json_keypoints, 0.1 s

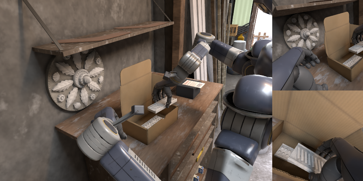R 431 -34 120, 1 8 -100, 97 -25 -1, 45, tips 14 17 124, 21 76 125, 4 77 125, -13 77 121, -27 73 109. L 435 273 179, 6 -57 -82, -81 45 -38, 56, tips 15 -11 125, 21 -82 125, 4 -82 125, -13 -83 122, -27 -85 109. Base. Camera 84 678 559, 51 -75 -42, -84 -54 -6
{"right": {"points": [428.8, -43.3, 239.5, 399.1, -25.9, 120.1, 462.0, -42.2, 119.7], "thumb": [13.9, 16.6, 124.2], "index": [21.3, 76.3, 125.4], "middle": [3.8, 76.8, 125.0], "ring": [-12.6, 76.7, 121.5], "little": [-27.3, 72.7, 109.5]}, "left": {"points": [428.0, 341.6, 277.1, 404.5, 290.0, 164.7, 466.3, 255.8, 193.3], "thumb": [15.3, -11.0, 124.5], "index": [20.7, -82.2, 125.4], "middle": [3.8, -82.3, 125.1], "ring": [-12.8, -83.4, 121.9], "little": [-27.5, -85.3, 109.3]}, "base": [0.0, 0.0, 0.000]}

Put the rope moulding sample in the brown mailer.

{"right": {"points": [459.5, -6.1, 236.9, 436.0, 8.2, 117.4, 485.8, -0.1, 117.2], "thumb": [14.0, 35.5, 120.4], "index": [21.1, 65.7, 123.5], "middle": [3.9, 72.1, 124.1], "ring": [-12.3, 74.1, 121.7], "little": [-27.3, 72.5, 109.5]}, "left": {"points": [427.9, 341.7, 277.2, 404.5, 290.2, 164.7, 466.3, 255.9, 193.4], "thumb": [15.4, -10.7, 124.5], "index": [20.7, -81.9, 125.4], "middle": [3.8, -82.1, 125.1], "ring": [-12.8, -83.2, 121.9]}}
